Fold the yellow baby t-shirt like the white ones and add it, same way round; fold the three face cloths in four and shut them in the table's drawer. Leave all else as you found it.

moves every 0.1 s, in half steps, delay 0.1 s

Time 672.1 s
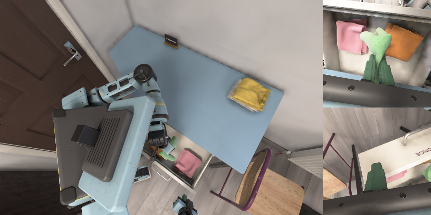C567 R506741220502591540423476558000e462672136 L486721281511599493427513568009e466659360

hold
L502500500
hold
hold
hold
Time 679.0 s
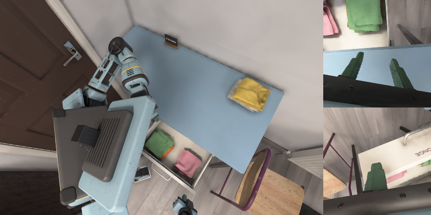C567 R506741220502591541422476558000e462672136 L470707326513599497447510584057e433650398

L505478554506510501500e460502526
L503488536e475504516
L501496512502502500500e490498505
hold
hold
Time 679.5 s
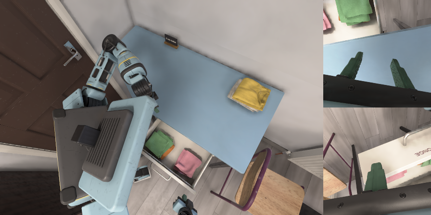C567 R506741220502591540422476558000e462672136 L471703336512599499453506588060e425649403

hold
hold
R501510506500500498500
R499518514502500498500
R500522518502500498500
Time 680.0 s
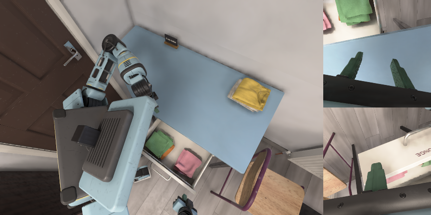C567 R506742220503591541422476558000e462672136 L470703336512599500453506588060e425649403

R502520518502500496500
R503516516502500496500
R506510518
R510506517502502498500
R511502515502502496500
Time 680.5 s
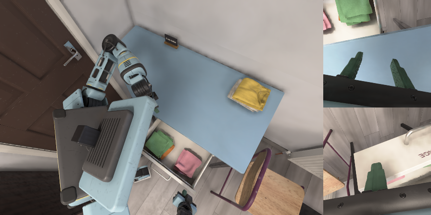C567 R507747225505591542422477558000e466675138 L470703336512599500453506588060e425649403

R512500517502500496500
R512500517502500496500
R514500519502500496500
R514500521502500496500
R514500523502502496500
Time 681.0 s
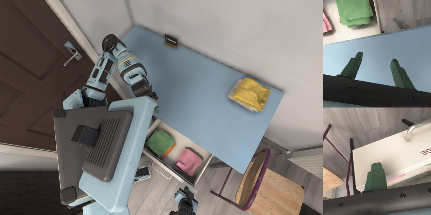C567 R510747229509590543422479558000e470677139 L470703336512599500453506588060e425649403

R514500523504502496500
R514500523
R516500525502500498500
R516500527502500496500
R516500527504500496500
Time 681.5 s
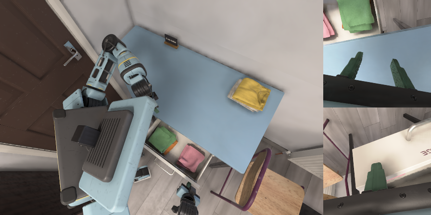C567 R514747235512589544422481559000e475680142 L470703336512599500453506588060e425649403

R516500525504500496500e521502514
R518500526e524506516
R518500526502500496500e524508518
R520500526
R521500528502500496500
